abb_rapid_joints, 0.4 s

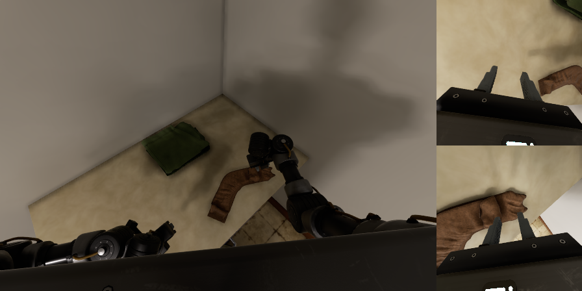R joints 22 3 -5 74 -67 -101 63, 504 -248 877, 4 -27 -96, 13 -95 27, 35. L joints 18 41 -83 130 -25 -89 145, 255 179 911, 38 0 -93, 53 -82 22, 51. Torso joints 944. Base. Head -5 55. Camera 122 -6 1629, 57 -5 -82, -9 -100 0
T_ROB_R: MoveAbsJ [21.6,3.4,-5.2,74.4,-67.5,-101.5,62.5], vmax, fine, tool0;
T_ROB_R: g_MoveTo 35.2;
T_ROB_L: MoveAbsJ [18.2,40.6,-83.5,130.2,-25.1,-89.3,145.4], vmax, fine, tool0;
T_ROB_L: g_MoveTo 50.5;
Set_torso [943.9];
Set_base [0.0,0.0,0.0];
Set_head [-5.1,55.0];

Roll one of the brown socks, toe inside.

T_ROB_R: MoveAbsJ [21.8,4.6,7.8,69.8,-70.5,-92.9,53.6], vmax, fine, tool0;
T_ROB_L: MoveAbsJ [18.1,40.5,-83.4,130.2,-25.0,-89.3,145.2], vmax, fine, tool0;
Set_base [-0.1,0.0,0.0];
